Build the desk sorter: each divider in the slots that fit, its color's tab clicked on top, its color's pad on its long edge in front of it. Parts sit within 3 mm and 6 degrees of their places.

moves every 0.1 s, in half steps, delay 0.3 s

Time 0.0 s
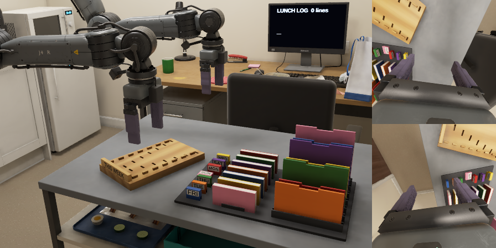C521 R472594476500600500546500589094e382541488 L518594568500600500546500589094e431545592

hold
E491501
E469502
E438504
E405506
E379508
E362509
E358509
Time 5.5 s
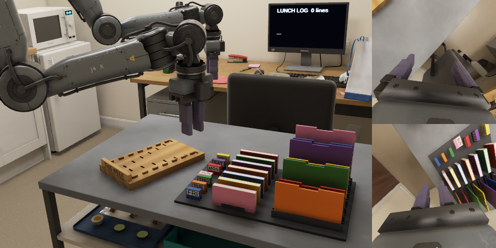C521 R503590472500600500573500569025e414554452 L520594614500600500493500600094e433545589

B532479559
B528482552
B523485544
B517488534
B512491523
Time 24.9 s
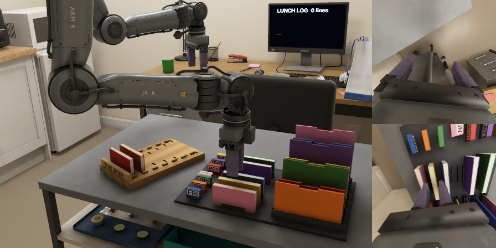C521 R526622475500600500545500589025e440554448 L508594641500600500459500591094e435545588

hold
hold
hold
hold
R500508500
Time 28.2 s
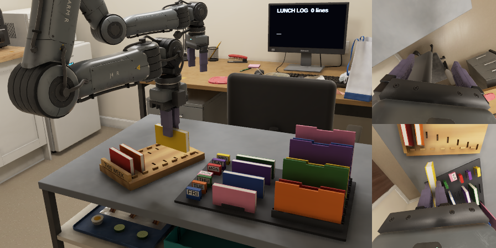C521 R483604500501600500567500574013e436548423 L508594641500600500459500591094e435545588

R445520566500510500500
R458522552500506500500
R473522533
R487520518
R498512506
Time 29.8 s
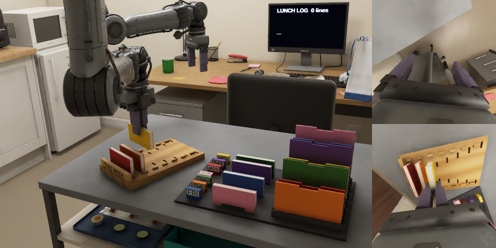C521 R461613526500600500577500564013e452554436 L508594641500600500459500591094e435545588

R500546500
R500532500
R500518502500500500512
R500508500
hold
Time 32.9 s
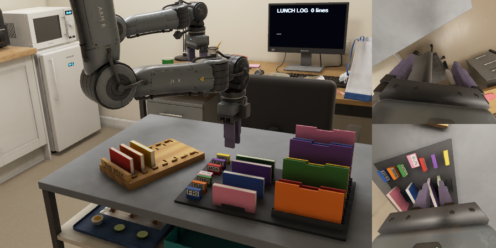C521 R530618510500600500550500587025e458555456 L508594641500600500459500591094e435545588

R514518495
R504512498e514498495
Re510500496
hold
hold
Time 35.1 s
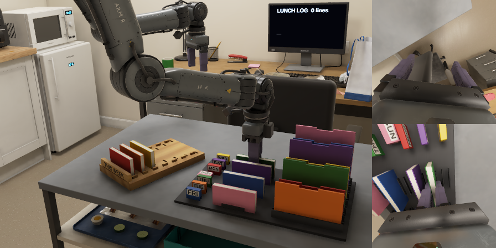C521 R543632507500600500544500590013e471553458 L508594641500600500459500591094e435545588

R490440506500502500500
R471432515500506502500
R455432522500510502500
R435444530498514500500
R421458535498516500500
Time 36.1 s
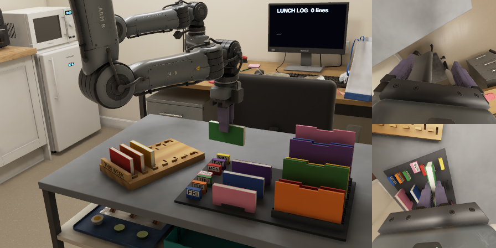C521 R521609517501600500557500582013e455555456 L508594641500600500459500591094e435545588

R401494524500516500500
R401496520500514500500
R401498520500514500500
R405500522502514500500
R413506525502512502500
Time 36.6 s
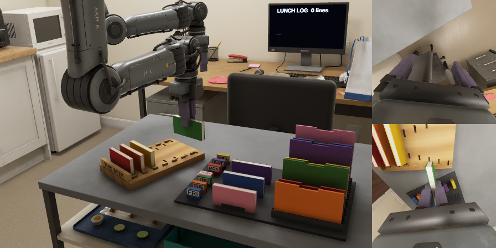C521 R494607525501600499568500573013e449555447 L508594641500600500459500591094e435545588

R431514521500510502500
R449520516500508500500
R472520509
R488518504
R496510502
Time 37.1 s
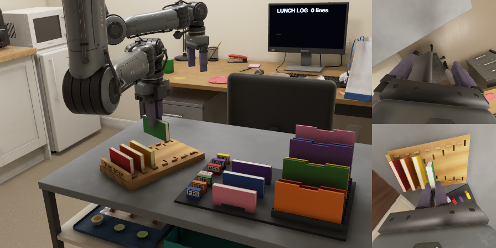C521 R471609531501600500576500565013e451555442 L508594641500600500459500591094e435545588

hold
hold
hold
hold
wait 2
R500510502
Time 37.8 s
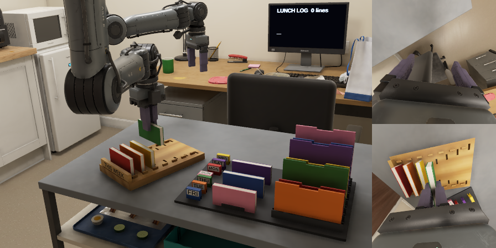C521 R468612531500600500577500564013e451555442 L508594641500600500459500591094e435545588

R500522502
R500538502
R498550502
R498552502
R500546502
R502532500
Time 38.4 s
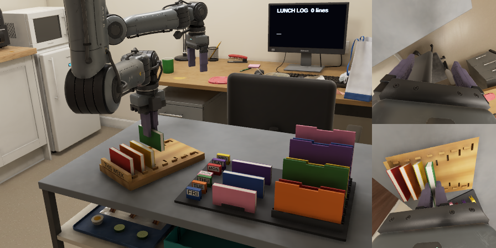C521 R468617532500600500577500564013e451555443 L508594641500600500459500591094e435545588

R500520500500500500512
hold
R500502500
hold
hold
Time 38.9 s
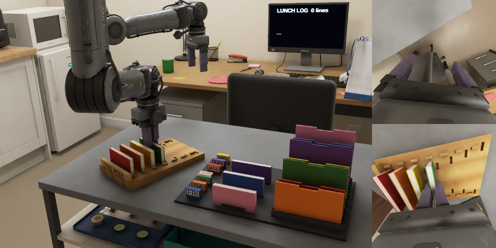C521 R468628532500600500577500564013e451555445 L508594641500600500459500591094e435545588

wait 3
R500486500
R502474500
R506464494
R517460487500496500500
R539468469500492500500
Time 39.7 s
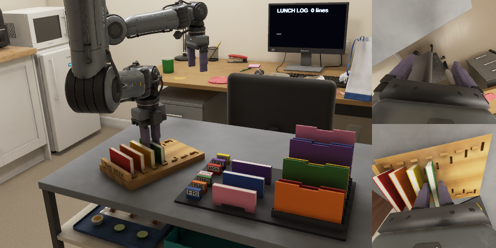C521 R468627532500600500577500564025e451555445 L508594641500600500459500591094e435545588

R560480452500488500500
R576490439500486500500
R583496433500484500500
R587500433500484500500
R589500433498484500500
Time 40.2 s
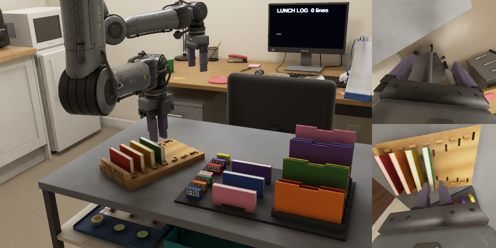C521 R476618526501600500573499568025e449554439 L508594641500600500459500591094e435545588

R589500431498482500500
R589500429500482500500
R587500429500484500500
R587500431500484500500
R587502435498484498500
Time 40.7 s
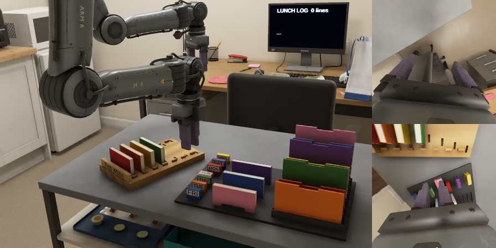C521 R500618507500600500561500579025e441554440 L508594641500600500459500591094e435545588

R582506437498486498500
R570512447500488500500e543504520
R552520460500490500500e542502512
R531522477
R513520486
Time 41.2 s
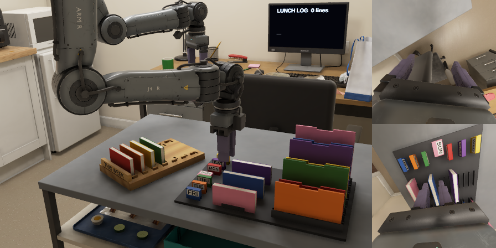C521 R524619488500600500549500587025e444555448 L508594641500600500459500591094e435545588

hold
R502504500
hold
R500500500
hold
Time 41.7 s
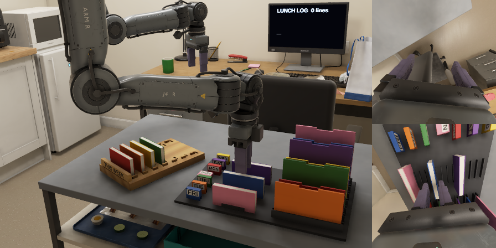C521 R531623482500600500545500589025e450555449 L508594641500600500459500591094e435545588

hold
hold
R500508500
R500518500
R500530498
R500536500500498500484
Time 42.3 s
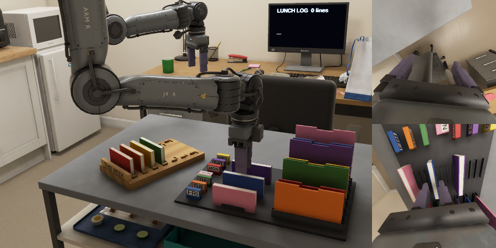C521 R531624482500600500545500589025e450555448 L508594641500600500459500591094e435545588

R500530500
R500518500
R500508502
hold
hold
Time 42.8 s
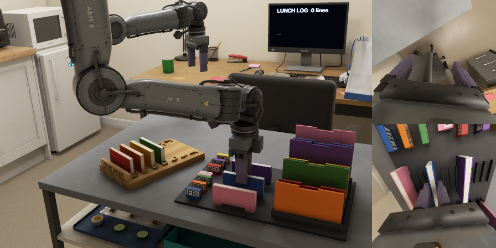C521 R531631482500600500544500590014e453555446 L508594641500600500459500591094e435545588

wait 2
R498494500
R498480502
R490458510500504500500
R477446521500506500500
R456448540500510500500
R440454558500514500500
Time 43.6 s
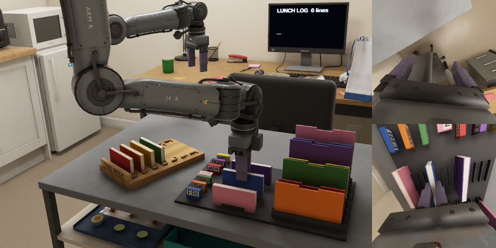C521 R531628483500600500544500590013e452555446 L508594641500600500459500591094e435545588

R427462565500516500500
R423466565500516500500
R421466565500516500500
R421464565500516502500
R423470569500516502500
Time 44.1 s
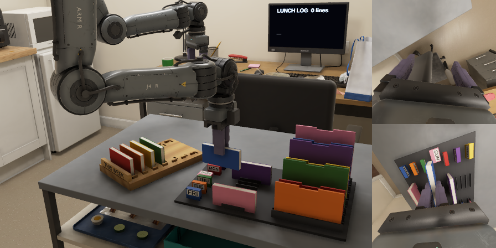C521 R516615496501600500555500584013e442554447 L508594641500600500459500591094e435545588

R425478573500516500500
R427486577500516500500e520504505
R427492579502516500500
R431498579502514500500
R435504574500514502500
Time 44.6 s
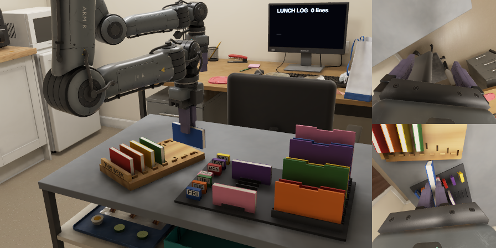C521 R495608515501600499567500574013e442554441 L508594641500600500459500591094e435545588

R448510562500512502500
R460516549502508500500
R475518529502504500500
R487518514
hold
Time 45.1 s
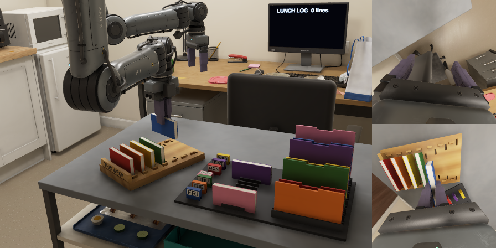C521 R478609535500600499576500565013e450555448 L508594641500600500459500591094e435545588

hold
R502500500
hold
hold
hold
hold
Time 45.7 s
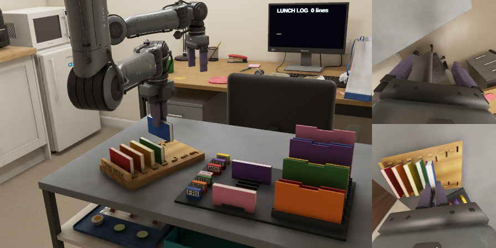C521 R475612537500600500577500564013e451555450 L508594641500600500459500591094e435545588

R500510500
R498522500
R498538500
R500550502
R500552502
R500546500
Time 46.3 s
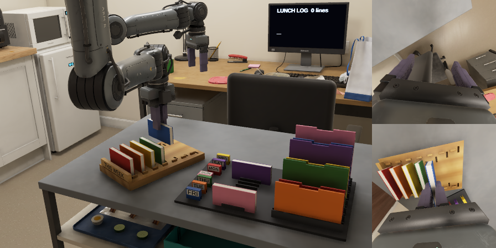C521 R475615537500600500577500564013e451555450 L508594641500600500459500591094e435545588

R500534498
R500520500500500500512
hold
R500502500
hold
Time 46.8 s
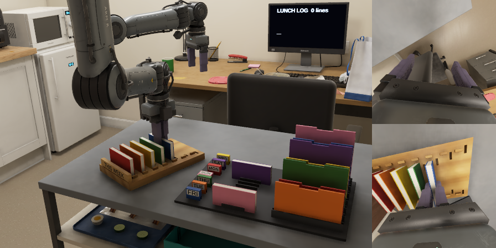C521 R475627537500600500577500564013e453555451 L508594641500600500459500591094e435545588

hold
hold
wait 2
R500488500
R500476498
R506470492
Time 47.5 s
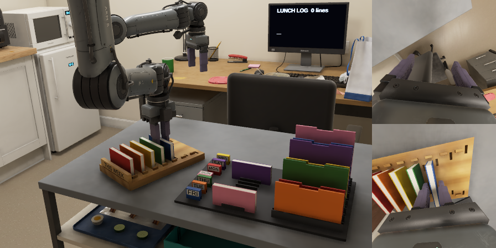C521 R475628538500600500577500564025e453555451 L508594641500600500459500591094e435545588

R515470483500498500500
R531478465500492500500
R546486450500488500500
R558490438500486500500
R570492437500484500500
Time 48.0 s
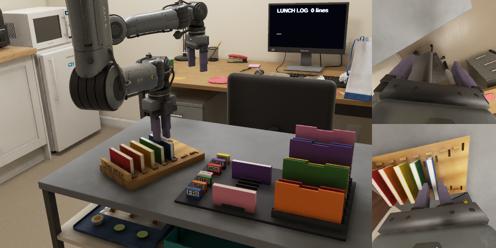C521 R477622536500600500576500565025e452555449 L508594641500600500459500591094e435545588

R582494445500484500500
R592494453500484500500
R598496456498482500500
R598498454498482500500
R598500454500484500500
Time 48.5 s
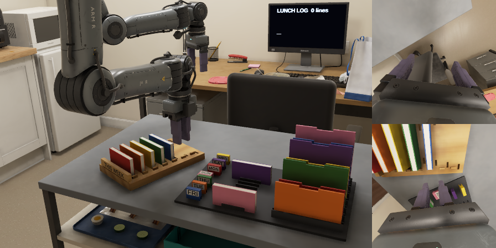C521 R494619520500600500567500575025e447555444 L508594641500600500459500591094e435545588

R596502454500484498500
R594506456500482498500
R590510457500484500500e557498518
R573512465500488500500
R557514472500492500500
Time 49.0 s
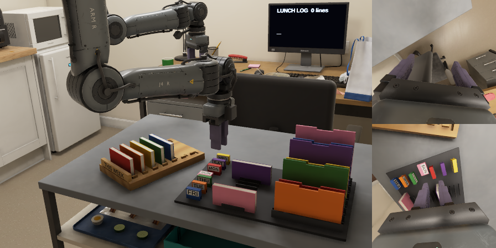C521 R520619508500600500554500584025e451555452 L508594641500600500459500591094e435545588

R533518481
R516516491498498498500
R506510496
R502502500500500500500
hold
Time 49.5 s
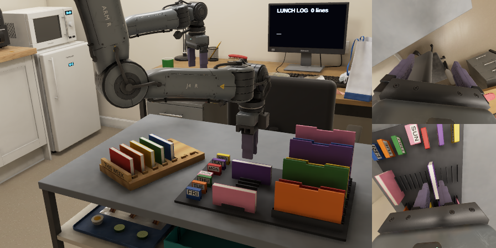C521 R538622499499600500545500589025e464554455 L508594641500600500459500591094e435545588

hold
hold
R500510500
R500520500
R502528502
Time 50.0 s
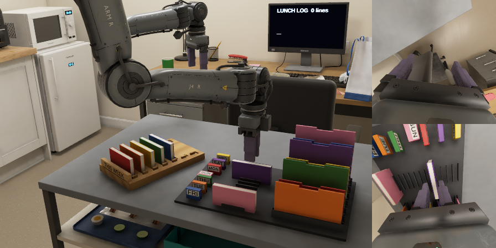C521 R539623499500600500544500590025e465554454 L508594641500600500459500591094e435545588

R502534502500500500484
R500530502
R500520498
hold
R500502500
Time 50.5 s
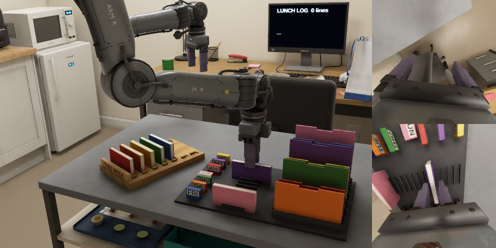C521 R540629499500600500544500590025e467554452 L508594641500600500459500591094e435545588

hold
hold
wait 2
R498490502
R498478504
R492462508500502500500
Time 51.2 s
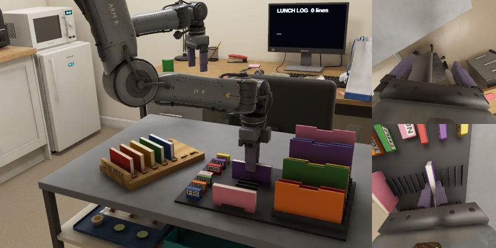C521 R540632499500600500544500590013e468554452 L508594641500600500459500591094e435545588

R483450515502506500500
R461452529500510500500
R442458544500514500500
R428468555500516500500
R424476559500516500500
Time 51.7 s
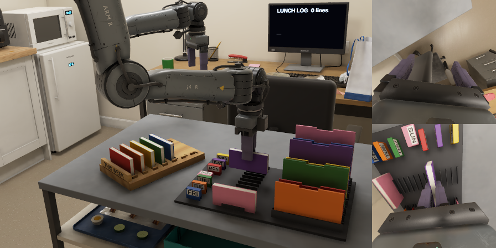C521 R537623501500600500547500588013e464554454 L508594641500600500459500591094e435545588

R422480561500516500500
R422480563500516500500
R422482561500516500500
R422482561500514500500
R420480561500514502500
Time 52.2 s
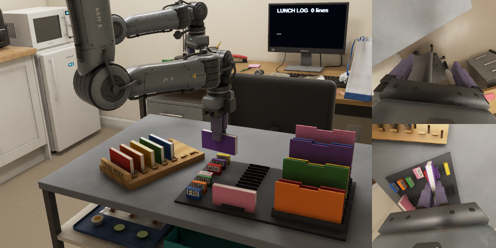C521 R518615515500600500558500581013e453555454 L508594641500600500459500591094e435545588

R422480561500516502500
R426484561500516500500
R430490555500514500500
R442500544502512500500
R455508534502510500500
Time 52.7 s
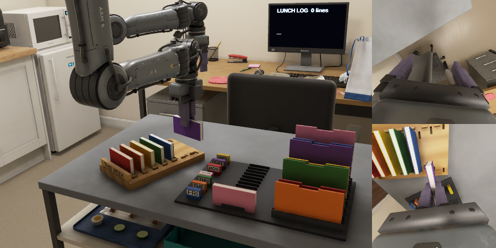C521 R494610534500600499571500571013e452555454 L508594641500600500459500591094e435545588

R475514519
R490516510
hold
hold
hold
